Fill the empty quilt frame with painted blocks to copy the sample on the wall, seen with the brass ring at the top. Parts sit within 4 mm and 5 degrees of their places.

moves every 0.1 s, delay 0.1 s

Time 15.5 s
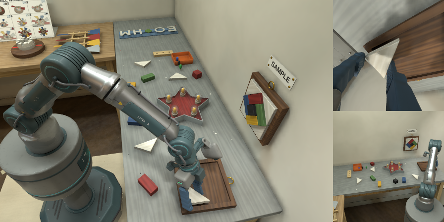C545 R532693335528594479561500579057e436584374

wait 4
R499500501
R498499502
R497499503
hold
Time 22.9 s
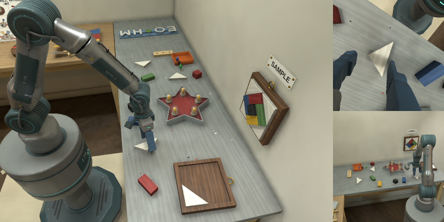C545 R479696401501600500458500591073e412563399

R499501499
hold
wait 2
R499503500
R499506500
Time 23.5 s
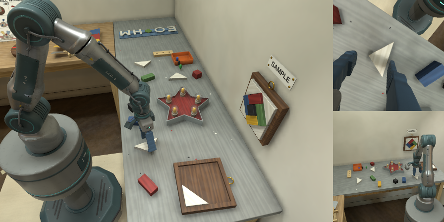C545 R479696401501600500458500591073e413564399

R499511499
R498515499500501500500
R498518498
R500518498
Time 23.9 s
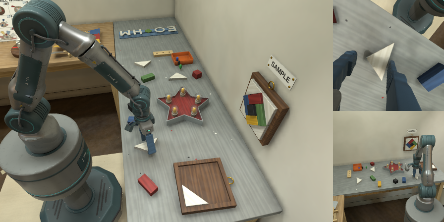C545 R478701400500600500459500591073e415565399

R500513498500500500500
R500508499
hold
hold
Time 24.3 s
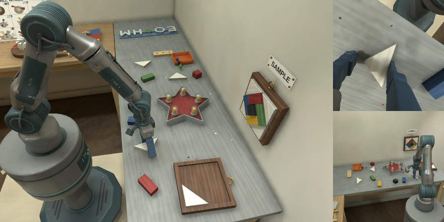C545 R479706400500600500459500591073e419567398

R499501500500500500477
hold
hold
hold
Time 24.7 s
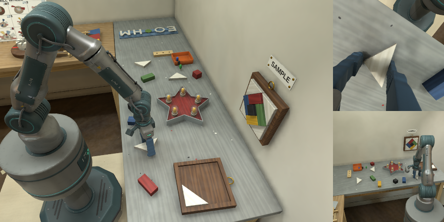C545 R479706400500600500459500591057e420567398

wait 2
R501496499500502498500
R503491498500505496500
R508484494501512493500
R514478489501520491500
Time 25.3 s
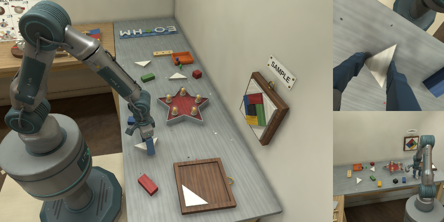C545 R480704399502600500462501593057e418566398

R520473484503529489500
R524471480504536487500
R527472478506539487500
R528474477507540487500
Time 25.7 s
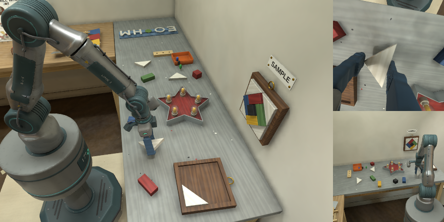C545 R487694393517599500501500600057e410562396

R528478477508540489500
R527483477509540492500
R527491477510540494500
R526498478511540496500
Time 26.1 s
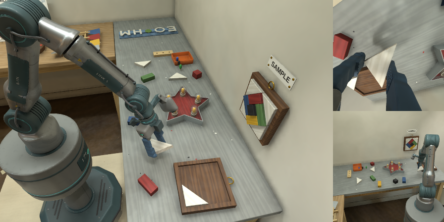C545 R499684384530595497554485583057e408561393

R526501478511540497500
R526502477511540498500
R525506477511540500500
R524511477512540503500
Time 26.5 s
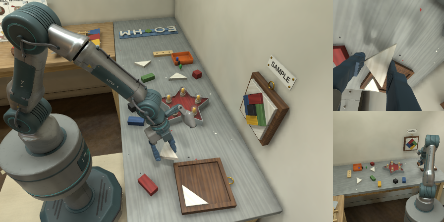C545 R511684374531595495589473536057e415565389

R524514478511540507500
R523515478510540509500
R521516480508538511500
R518515482507534511500
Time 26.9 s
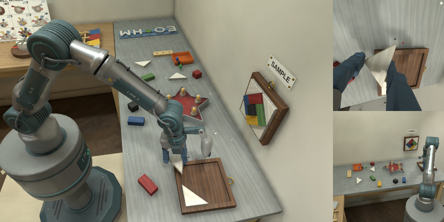C545 R521689365519598496595481477057e429575384

R513512487505525510500
R507509491503516508500
R503506497501508505500
R501504499500503503500
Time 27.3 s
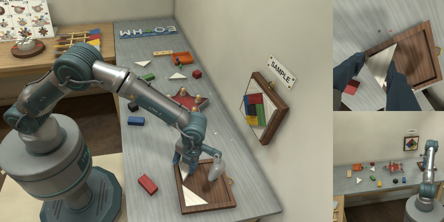C545 R527694359503600500581498442057e441588379

hold
R499501501500500500500
hold
hold
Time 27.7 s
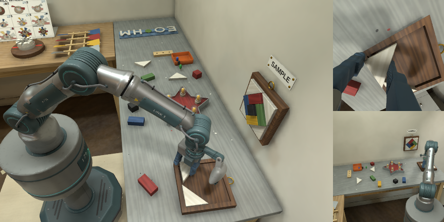C545 R527695358500600500579500439057e443590378

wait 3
R498499501
hold
R499500501
hold
hold
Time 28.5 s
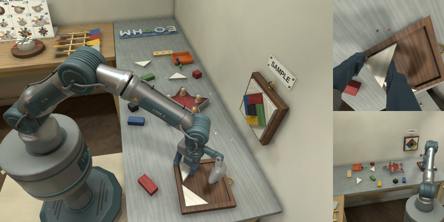C545 R527695359500600500579500439057e443590379

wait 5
R499502501
R499504500
R498506500
R498506500
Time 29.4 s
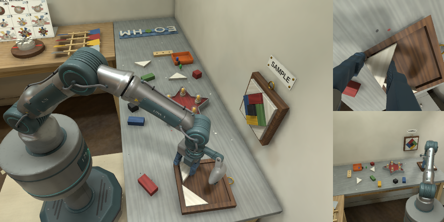C545 R527696359500600500579500439057e443590379

R499506501
R499506501
R499506501
R499506501
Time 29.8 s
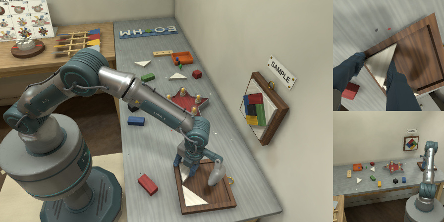C545 R527698359500600500579500439057e444591378

R498505501
R497505502
R497504502
R498503502
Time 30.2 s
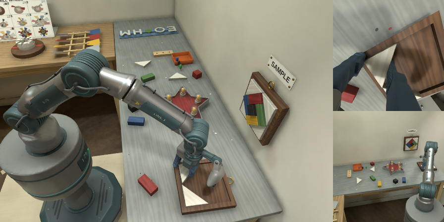C545 R526701359500600500579500439057e444592378

hold
hold
R498501501500500500515
R499501501500500500509
hold
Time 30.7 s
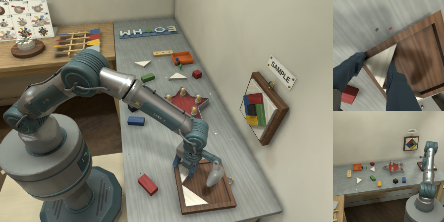C545 R526701359500600500579500439057e444592378

R499500501
hold
R500499500
R501499499
hold
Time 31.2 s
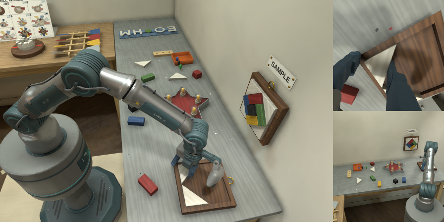C545 R526701359500600500579500439066e445592378

hold
hold
R499496500
R499491500
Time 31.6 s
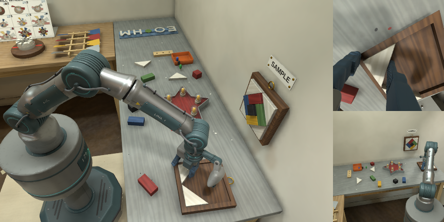C545 R527701359500600500579500439066e445592378

R499483501
R499478503500499498500
R497474510499497495500
R494472520498494492507
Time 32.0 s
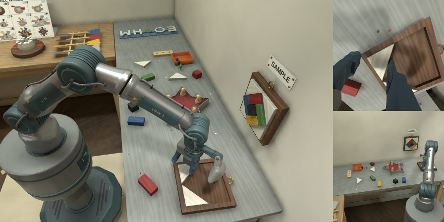C545 R527693359502600500580498440066e442589379

R490472537497488489500
R487474550497483487500
R483478562497479486500
R481484568497478487500
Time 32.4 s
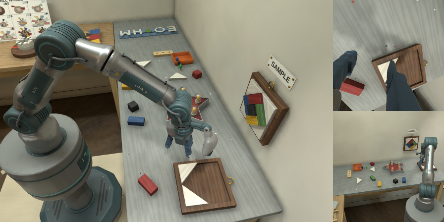C545 R523682376519598497588482456073e430575387

R479491572497477490500
R479497572497477493500
R478500571497476496500
R478501571498476498500
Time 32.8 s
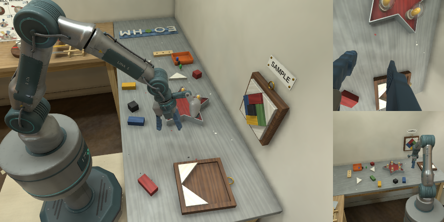C545 R514679405533595500594468488073e416565399

R478501572498477500500
R478501572498477500500
R477501572498477500500
R477501571498476500500
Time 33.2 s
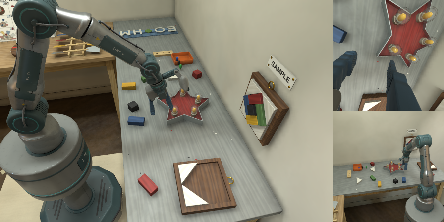C545 R505679435533594507592466521073e410563408

R478501571498476500500
R478501572498476500500
R478501572499477499500
R478501572499477499500
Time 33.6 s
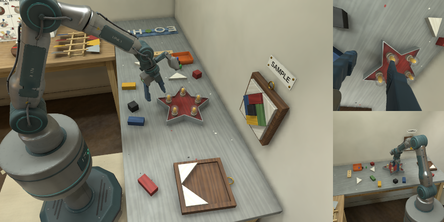C545 R496679464530594514579467552073e408563418

R478501571499477498500
R478501572498476498500
R478501571499476498500
R478501572499477498500
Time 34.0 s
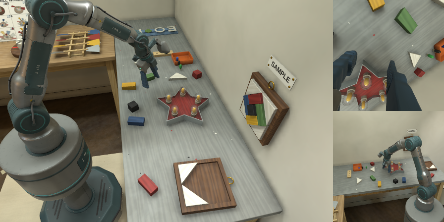C545 R487679494528594520556467576073e407566429

R478504571498477497500
R477508571497477497500
R478513571496477496500
R479517570494478495500
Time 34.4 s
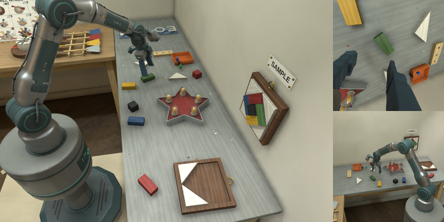C545 R478681523524594524527470591073e408573443

R479520570491478494500
R479521569489479493500
R481520564488481492500
R483519555488483491500
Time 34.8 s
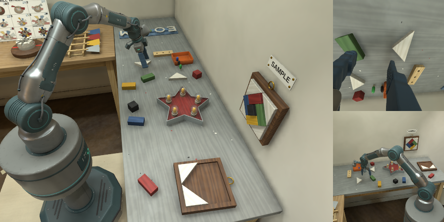C545 R469689552526595518495483598073e408588463

R488515540489488492500
R492512526492493494500
R497507512496496496500
R499504504498498498500
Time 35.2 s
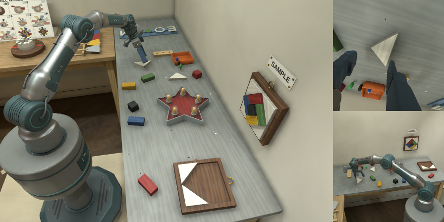C545 R465694568533594508479499598073e405606479

hold
R499501499
hold
hold
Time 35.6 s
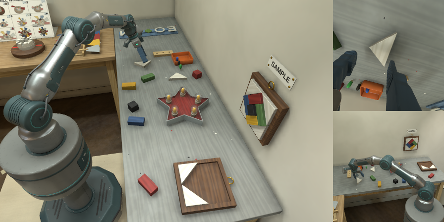C545 R465695568534594507478501597073e405609480

hold
hold
R499500498
R499500497
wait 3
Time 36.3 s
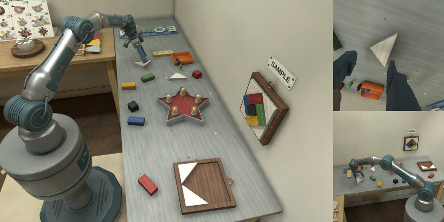C545 R465695568534594507478500598073e405608480

R499501499
R499504499
R498510498500501500500
R497516497501502500500
R498518497
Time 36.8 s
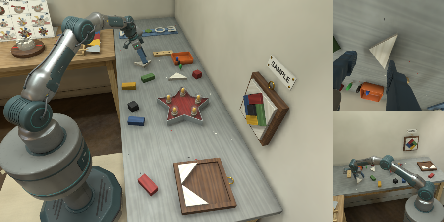C545 R464698567533594507479500598073e405609480

R499517496
R500513497
R499508498
hold
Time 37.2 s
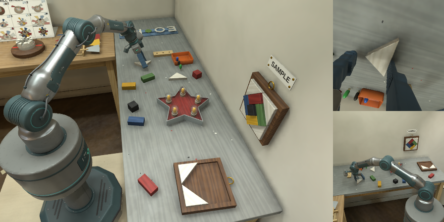C545 R464704567534594507480500598073e406610481

hold
R499500498500500500477
hold
R500500499
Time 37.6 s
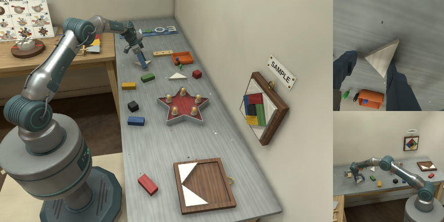C545 R464705566534594507480500598073e406610481

hold
hold
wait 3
R500495496501500501500
R501490492503499502500
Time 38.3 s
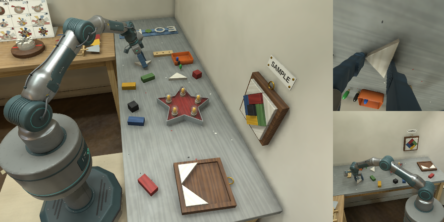C545 R464705567533594507480500598057e406610481

R506482481506497503500
R511476469507495504500
R516469454508494504500
R520467444507494504500
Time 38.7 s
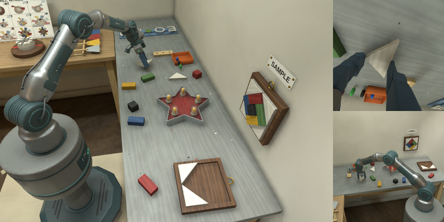C545 R468697558529594517475491596057e407599473

R523465438505494503500
R524467436503494502500
R524469435500494500500
R524473435498495498500
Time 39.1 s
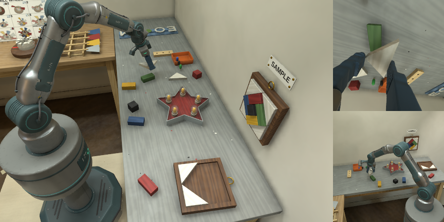C545 R478683532524593527467482593057e409579452

R524481435496495497500
R524488434494495497500
R525495434493496497500
R525498434493496496500
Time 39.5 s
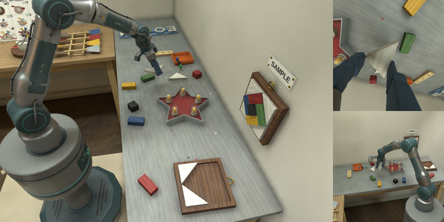C545 R488675505526593524459488590057e409570436

R525501434494496496500
R525500433494496497500
R526501433493496497500
R525501434493495497500
